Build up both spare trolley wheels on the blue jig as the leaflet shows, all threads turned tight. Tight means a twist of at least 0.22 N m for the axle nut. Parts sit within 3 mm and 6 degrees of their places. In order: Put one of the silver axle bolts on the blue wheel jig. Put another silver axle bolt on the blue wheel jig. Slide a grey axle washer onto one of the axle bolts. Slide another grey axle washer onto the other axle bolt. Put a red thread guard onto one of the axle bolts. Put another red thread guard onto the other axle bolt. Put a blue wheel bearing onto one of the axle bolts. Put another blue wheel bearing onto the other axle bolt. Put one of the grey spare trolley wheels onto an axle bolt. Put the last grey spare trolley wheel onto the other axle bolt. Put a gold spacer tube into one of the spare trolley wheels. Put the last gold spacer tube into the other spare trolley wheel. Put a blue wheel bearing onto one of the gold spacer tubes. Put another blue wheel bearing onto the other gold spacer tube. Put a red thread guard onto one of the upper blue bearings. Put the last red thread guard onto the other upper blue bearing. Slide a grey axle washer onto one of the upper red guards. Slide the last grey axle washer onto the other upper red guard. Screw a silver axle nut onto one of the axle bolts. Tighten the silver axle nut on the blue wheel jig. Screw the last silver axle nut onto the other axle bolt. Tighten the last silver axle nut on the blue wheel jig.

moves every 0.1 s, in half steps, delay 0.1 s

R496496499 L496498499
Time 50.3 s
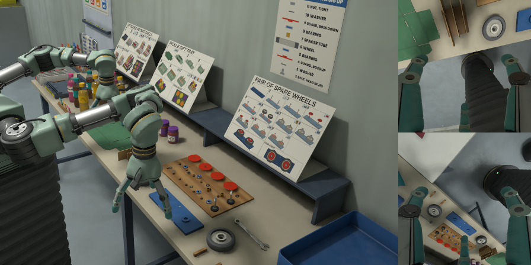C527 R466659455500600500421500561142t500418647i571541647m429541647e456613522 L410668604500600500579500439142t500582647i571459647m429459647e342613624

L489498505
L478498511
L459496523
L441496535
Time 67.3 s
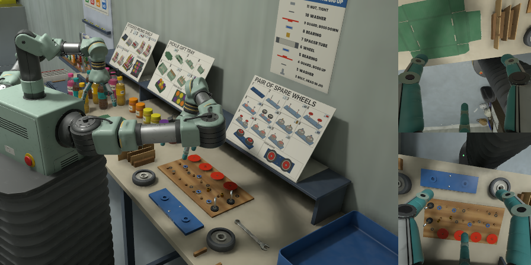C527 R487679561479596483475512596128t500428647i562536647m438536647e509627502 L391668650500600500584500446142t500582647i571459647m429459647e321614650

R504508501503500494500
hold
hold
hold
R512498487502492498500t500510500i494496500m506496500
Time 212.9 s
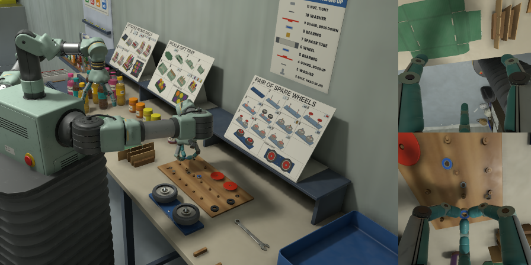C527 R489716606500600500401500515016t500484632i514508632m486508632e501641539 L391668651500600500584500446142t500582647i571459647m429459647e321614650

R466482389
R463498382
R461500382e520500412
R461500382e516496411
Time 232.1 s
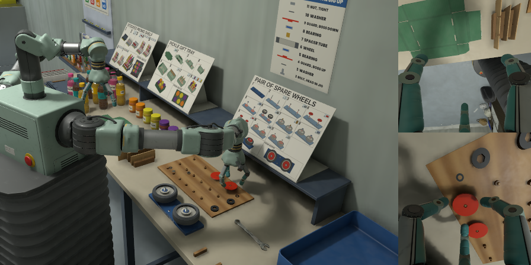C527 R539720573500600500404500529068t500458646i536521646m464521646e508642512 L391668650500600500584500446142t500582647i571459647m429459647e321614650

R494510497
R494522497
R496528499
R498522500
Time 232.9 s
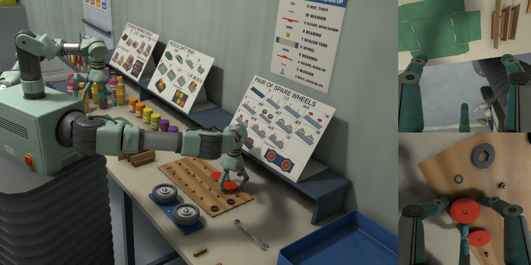C527 R538726573500600500404500529068t500458646i536521646m464521646e508645513 L391668650500600500584500446142t500582647i571459647m429459647e321614650

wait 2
Rt500505500i496498500m504498500
hold
Rt500505500i496498500m504498500
Rt500504500i496498500m504497500
Ri496498499m504498499
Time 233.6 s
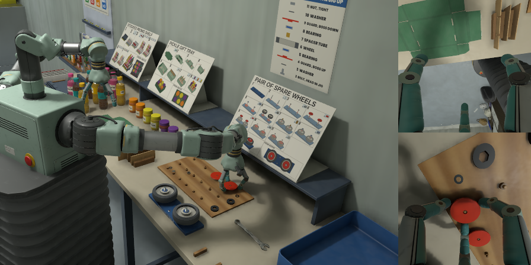C527 R538726573500600500404500529059t500463646i533519646m467519647e508645513 L391668650500600500584500446142t500582647i571459647m429459647e321614650

Rt500502500i498499500m502498500
Rt500503499i497498499m503498499
Rt500506498i493496498m507496498
R496494499
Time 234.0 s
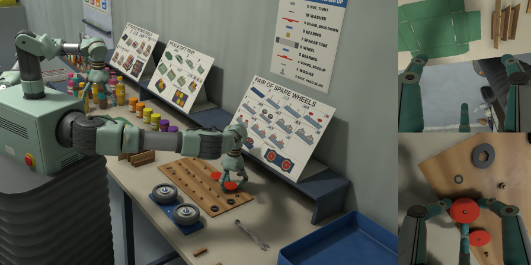C527 R538726573500600500404500529056t500464647i531518646m468518646e508645513 L391668650500600500584500446142t500582647i571459647m429459647e321614650

R496486499t500505499
R496476499
R496466497m507496499
R496454497
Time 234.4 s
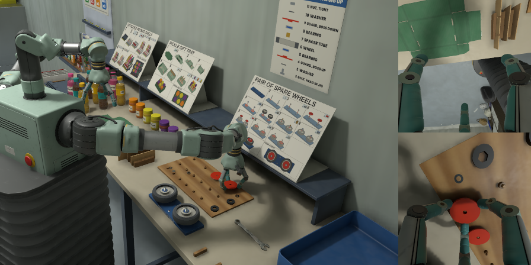C527 R538724573500600500404500529054t500465646i531518646m469518646e508644512 L391668650500600500584500446142t500582647i571459647m429459647e321614650

R495442495
R482436482
R463438459
R444452436
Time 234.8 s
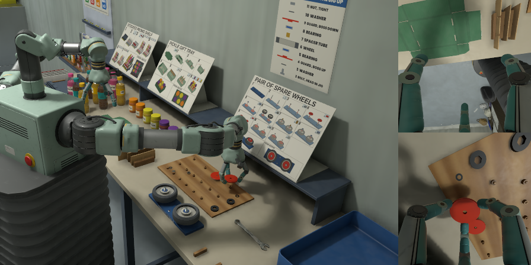C527 R538716572500600500404500529054t500465646i531518646m469518647e509640509 L391668650500600500584500446142t500582647i571459647m429459647e321614650

R432472420
R425490411
R423498409
R423498411
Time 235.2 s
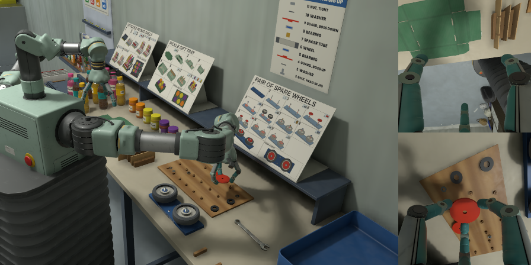C527 R527710559501600500404501529054t500465646i531518646m469518647e508637492 L391667650500600500584500446142t500582647i571459647m429459647e321614650

R423498411
R423498411
R421498411500500502500
R423498411
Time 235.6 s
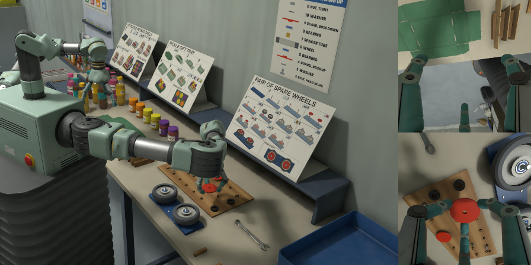C527 R513710543501600500404501529054t500465646i531518646m469518647e505637474 L391668650500600500584500446142t500582647i571459647m429459647e321614650

R425498411
R432498420
R440498432
R454498450
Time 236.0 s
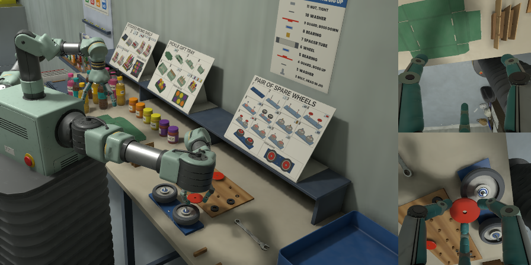C527 R500710527500600500404500529054t500465646i531518646m469518647e497637458 L391668650500600500584500446142t500582647i571459647m429459647e321614650

R468498466
R481498479
hold
hold
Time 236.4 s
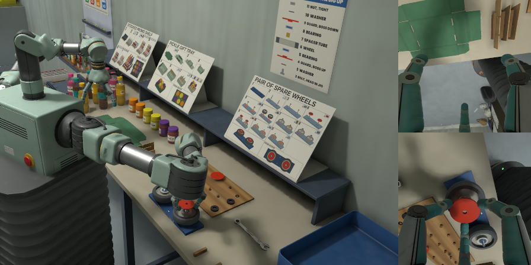C527 R493710520500600500404500529054t500465646i531518646m469518647e493637451 L391668650500600500584500446142t500582647i571459647m429459647e321614650

hold
hold
R498500500
R500504500
R500508500
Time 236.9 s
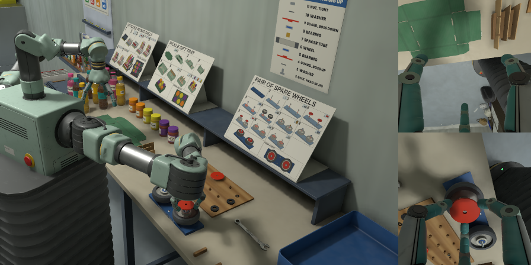C527 R493711520500600500404500529054t500465646i531518646m469518647e493637451 L391668650500600500584500446142t500582647i571459647m429459647e321614650

R498508500
R498508500
R496506497
R496504497
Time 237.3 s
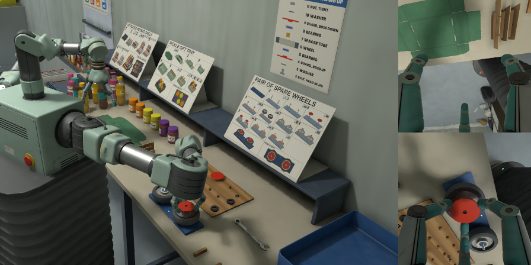C527 R494713520500600500404500529054t500465646i531518646m469518647e493637451 L391668650500600500584500446142t500582647i571459647m429459647e321614650

R496504499
R498504500
R498506500
R498506500
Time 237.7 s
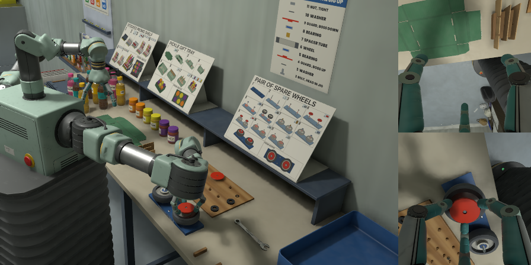C527 R493714520500600500404500529054t500465646i531518646m469518647e493637451 L391668650500600500584500446142t500582647i571459647m429459647e321614650

Ri494496499m508497498
hold
hold
Rt500504499i495497499m505497498
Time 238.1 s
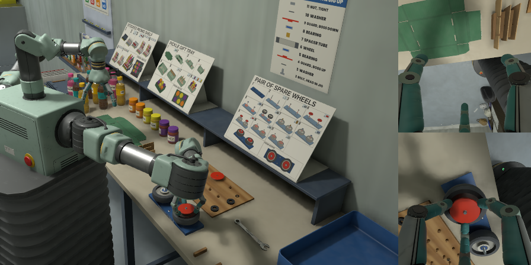C527 R494715520500600500404500529054t500465646i531517646m470518646e494637452 L391668650500600500584500446142t500582647i571459647m429459647e321614650

Rt500501500i498499500m502499500
Rt500499500i500501500m499500500
Rt500498500i502501500m498501500
Rt500497500i503502500m497502500
Rt500496500i504502500m496502500
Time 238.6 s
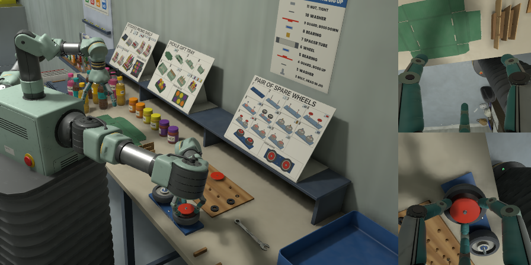C527 R494715520500600500404500529058t500464646i533519647m468519647e494637452 L391668650500600500584500446142t500582647i571459647m429459647e321614650

Rt500495500i503502500m495502500
hold
Rm498501500
Rt500499500i501501500
hold
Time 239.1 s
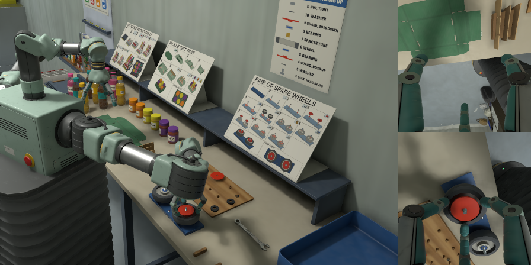C527 R494715520500600500404500529068t500458646i536521647m464521647e493637452 L391668650500600500584500446142t500582647i571459647m429459647e321614650

R496484497
R496472497
R498470500
R499476504
R507478521
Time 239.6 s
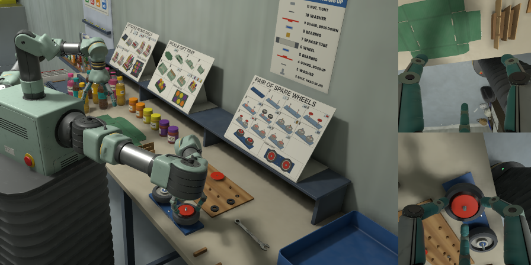C527 R493712520500600500404500529068t500458646i537521647m464521647e493637451 L391668650500600500584500446142t500582647i571459647m429459647e321614650

R518476545
R532482575
R542488598
R546496611e554496614 Le500500500
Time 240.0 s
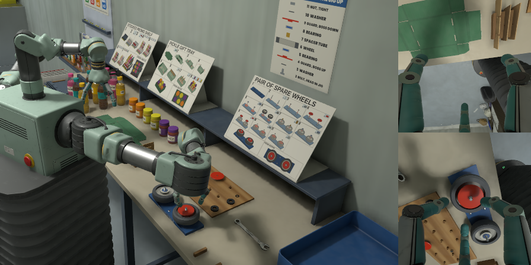C527 R497708527500600500404500529068t500458646i537521647m464521647e497637457 L391667650500600500584500446142t500582647i571459647m429459647e321614650

R547496615
R548496613
R548496611
R548496611
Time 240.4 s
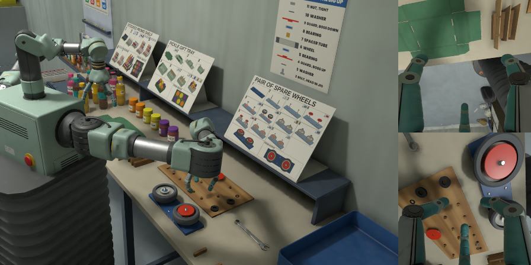C527 R506708547499600500404500529068t500458646i537521647m464521647e506636478 L391668650500600500584500446142t500582647i571459647m429459647e321614650

R548496611
R548496613
R546500613
R544510609e496502623
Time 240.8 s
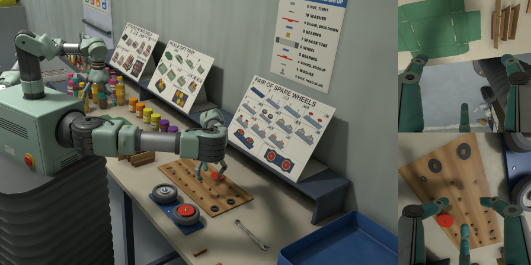C527 R515708568499600499404499529068t500458646i537521647m464521647e509637498 L391668650500600500584500446142t500582647i571459647m429459647e321614650

R541526600e488514619
R534544579
R523554555
R514548530
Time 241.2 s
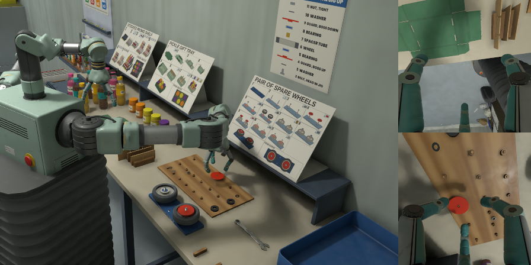C527 R523712587499600499404499529068t500458646i537521647m464521647e508639519 L391668650500600500584500446142t500582647i571459647m429459647e321614650

R506534515
R501516506
hold
hold
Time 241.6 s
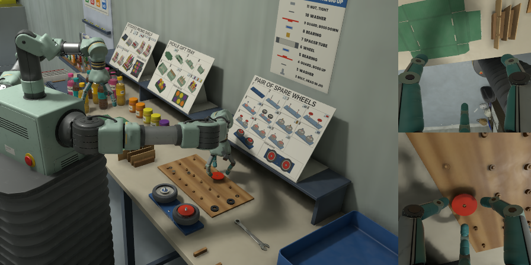C527 R525720591500600500404500529068t500458646i537521647m464521647e506643525 L391668650500600500584500446142t500582647i571459647m429459647e321614650

R498498498
hold
hold
R496504497
R496510497
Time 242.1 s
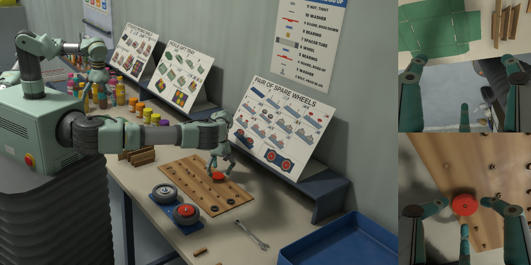C527 R526720591500600500404500529068t500458646i537521647m464521647e506643525 L391668650500600500584500446142t500582647i571459647m429459647e321614650

R496516497
R498516500
R498516500
R498514500
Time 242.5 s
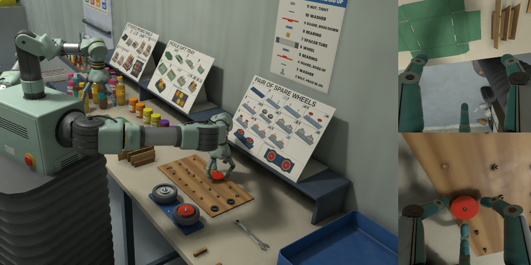C527 R526724591500600500404500529068t500458646i537521647m464521647e506645525 L391668650500600500584500446142t500582647i571459647m429459647e321614650

R498512498
R498506498
R496502499
R496498499
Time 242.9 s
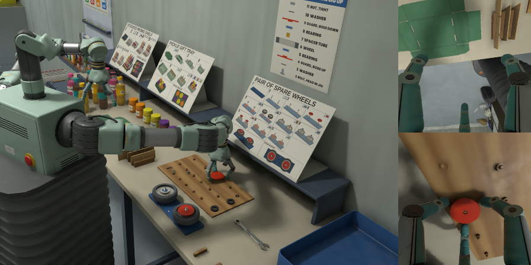C527 R526726591500600500404500529068t500458646i537521647m464521647e506647526 L391668650500600500584500446142t500582647i571459647m429459647e321614650

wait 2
Rt500504500i496498500m504498500
Rm504497500
Rt500504500i496498500m504497500
Rt500504500i496497500m504497500
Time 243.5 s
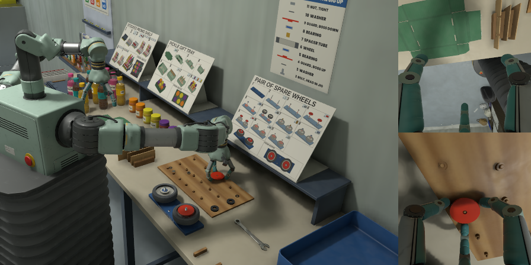C527 R526726591500600500404500529063t500461646i534520647m466520647e506647526 L391668650500600500584500446142t500582647i571459647m429459647e321614650

Rt500502500i496498499m504498499
Rt500506499i493496498m507496498
Ri493496498m507496498
R498490498t500506499
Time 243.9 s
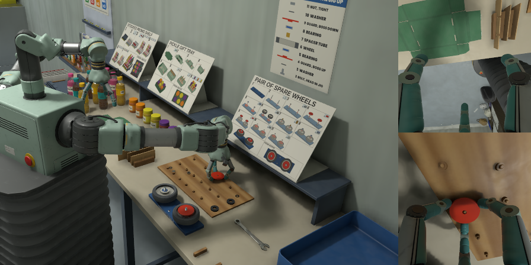C527 R526726591500600500404500529056t500464646i531518646m469517646e506647526 L391668650500600500584500446142t500582647i571459647m429459647e321614650

R498482498
R498470498
R496460497
R494446497
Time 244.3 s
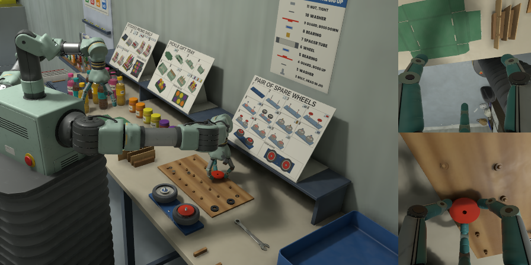C527 R526724591500600500404500529054t500465646i531518646m470517646e506645525 L391668650500600500584500446142t500582647i571459647m429459647e321614650

R487434490
R461434471
R432446449
R410468432
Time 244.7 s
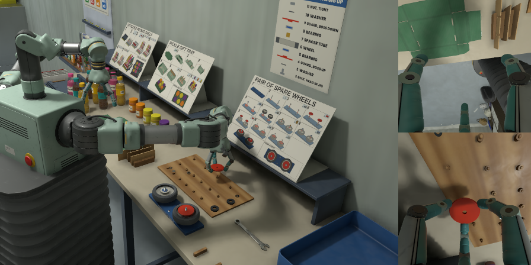C527 R522713588500600500404500529054t500465646i531518646m470517646e508638518 L391668650500600500584500446142t500582647i571459647m429459647e321614650

R399486422
R396496420
R394498419
R393498421
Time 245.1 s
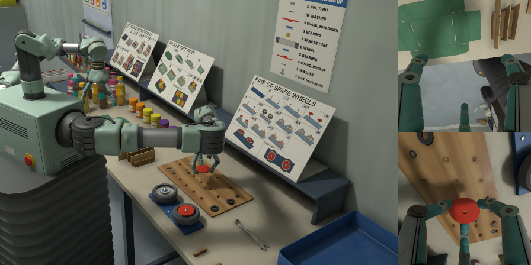C527 R507710576501600500404500529054t500465646i531518646m470517646e509638507 L391667650500600500584500446142t500582647i571459647m429459647e321614650

R393498421e498502451
R395500422e500498458
R399500422e497502465
R412500432
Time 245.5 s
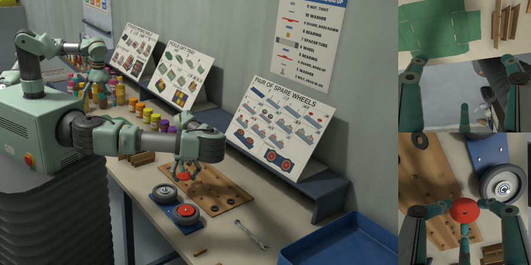C527 R488710562500600500404500529054t500465646i531518646m470517646e509638496 L391667650500600500584500446142t500582647i571459647m429459647e321613650

R426496446
R448498463
R465500475
R481498487
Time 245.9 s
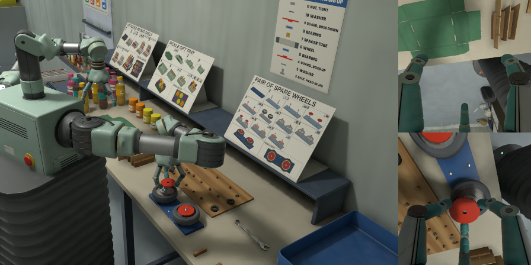C527 R474710552500600500404500529054t500465646i531518646m470517646e508639492 L391667650500600500584500446142t500582647i571459647m429459647e321614650

hold
hold
hold
R498500498
R498502498
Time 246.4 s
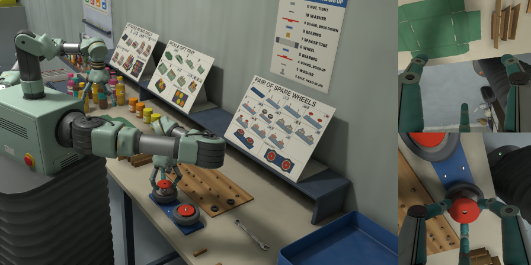C527 R472711550500600500404500529054t500465646i531518646m470517646e508640492 L391668650500600500584500446142t500582647i571459647m429459647e321614650

R498506498
R500508500
R498508500
R498506500
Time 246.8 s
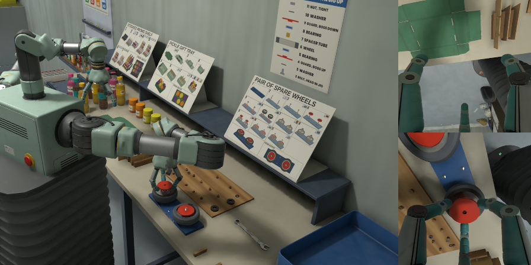C527 R472712550500600500404500529054t500465646i531518646m470517646e508640491 L391668650500600500584500446142t500582647i571459647m429459647e321614650

R498504500
R498504500
R498506500
R496506497
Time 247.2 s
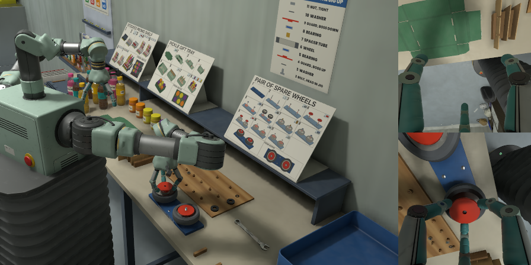C527 R472713550500600500404500529054t500465646i531518646m470517646e508641492 L391668650500600500584500446142t500582647i571459647m429459647e321614650

R498506498
R498504500
hold
hold
